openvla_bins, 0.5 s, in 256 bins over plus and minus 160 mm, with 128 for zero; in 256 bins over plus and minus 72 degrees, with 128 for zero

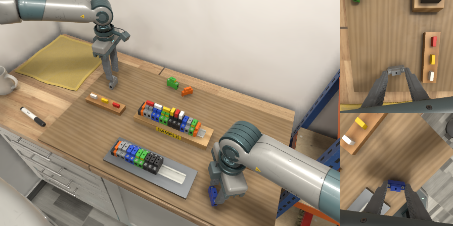R 137 226 700, -4 64 77, 14 76 -63, 44. L -233 -163 980, -4 64 77, -29 73 -62, 44. Base. Camera 748, 4 -64 -77

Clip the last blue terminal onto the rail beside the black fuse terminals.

128 131 132 128 128 128 0 128 128 128 128 128 128 88 128 128 128
